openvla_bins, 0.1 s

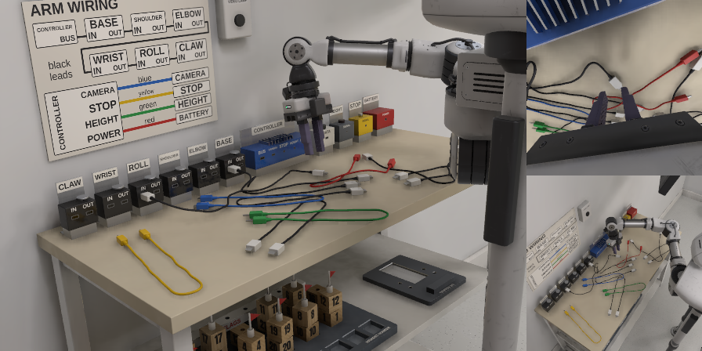R 119 -64 1440, 18 97 17, 77 -24 59, 26. Base. Camera 460, -6 -95 -31

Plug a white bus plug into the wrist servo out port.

129 130 128 125 103 119 60 128 128 128
